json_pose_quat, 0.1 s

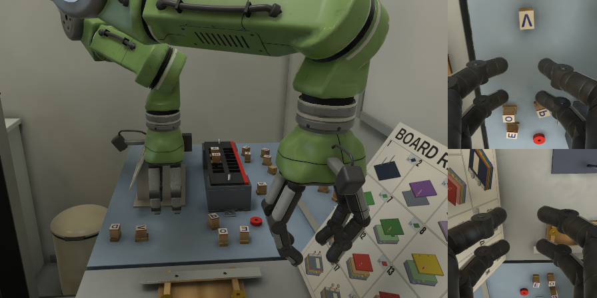R 555 -516 169, 0 0 -100, -100 0 0, 28, tips 18 -22 146, 18 22 146, -18 22 146, -18 -22 146. L 374 -243 85, 1 0 -100, 1 100 0, 27, tips 18 22 147, 18 -22 146, -18 -22 147, -18 22 147. Base. Camera 405 -883 434, 11 93 -36, 99 -11 2
{"right": {"position": [0.555, -0.516, 0.169], "rotation": [0.001, -0.708, 0.706, 0.000], "gripper": 0.028, "thumb": [0.018, -0.022, 0.146], "index": [0.018, 0.022, 0.146], "middle": [-0.018, 0.022, 0.146], "ring": [-0.018, -0.022, 0.146]}, "left": {"position": [0.374, -0.243, 0.085], "rotation": [0.004, 0.003, 1.000, 0.002], "gripper": 0.027, "thumb": [0.018, 0.022, 0.147], "index": [0.018, -0.022, 0.146], "middle": [-0.018, -0.022, 0.147], "ring": [-0.018, 0.022, 0.147]}, "base": [0.000, 0.000, 0.000]}

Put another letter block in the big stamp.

{"right": {"rotation": [0.001, -0.708, 0.706, -0.001], "thumb": [0.018, -0.021, 0.146], "middle": [-0.018, 0.022, 0.147]}, "left": {"position": [0.325, -0.261, 0.075], "rotation": [0.002, 0.003, 1.000, 0.001], "thumb": [0.018, 0.021, 0.147], "ring": [-0.018, 0.021, 0.146]}}
